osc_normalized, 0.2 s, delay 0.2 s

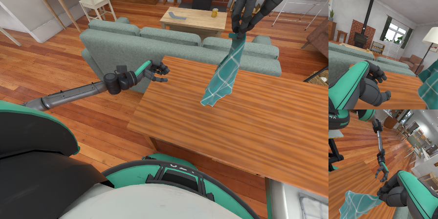R 479 -89 1116, 3 7 -100, -24 97 6, 0, tips 13 45 124, 23 48 125, 5 48 126, -12 47 122, -27 49 109. L 480 121 922, 19 -88 -43, -96 -9 -25, 29, tips 15 -25 125, 21 -68 126, 4 -69 125, -13 -69 121, -28 -71 109. Base. Head 15 54. Camera 123 19 1276, 46 15 -87, 26 -97 -3

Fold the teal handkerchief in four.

[-0.018, -0.013, -0.002, -0.041, 0.002, 0.195, 1.00, 0.000, 0.000, 0.000, 0.000, 0.000, 0.000, 0.000, 0.000, 0.000, 0.000, 0.000, 0.000, 0.000, 0.000, 0.000, 0.000, -0.007, 0.002, -0.115, 0.095, 0.083, 0.41, 0.000, 0.000, 0.000, 0.000, 0.000, 0.000, 0.000, 0.000, 0.000, 0.000, 0.000, 0.000, 0.000, 0.000, 0.000, 0.000, 0.000, 0.000, 0.000, 0.000]
